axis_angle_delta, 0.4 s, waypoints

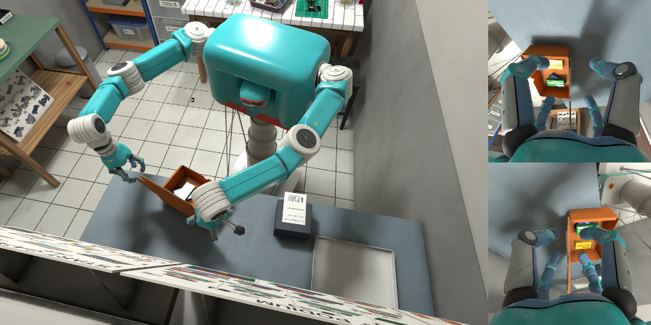R 590 -186 982, -8 21 -97, -64 74 21, 43, tips 0 -28 124, 28 0 123, 0 28 124, -27 0 124. L 608 121 986, -11 -21 -97, 73 65 -22, 75, tips 0 44 123, 44 0 123, 0 -44 123, -44 0 123. Base. Camera 821 360 1747, -47 -27 -84, -48 88 -2

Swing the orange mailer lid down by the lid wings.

right position: 0.1 0.6 -0.4; rotation: -0.90 0.05 0.42 2.7; gripper: 3.0; thumb: 0.0 0.6 0.0; index: -0.6 0.0 0.0; middle: 0.0 -0.7 0.0; ring: 0.6 0.0 0.0
left position: -0.3 -0.4 -0.6; rotation: 0.97 -0.05 -0.23 2.0; gripper: 5.1; thumb: 0.0 -1.3 0.0; index: -1.2 0.0 0.0; middle: 0.0 1.2 0.0; ring: 1.2 0.0 0.0
base: 0.0 0.0 0.0
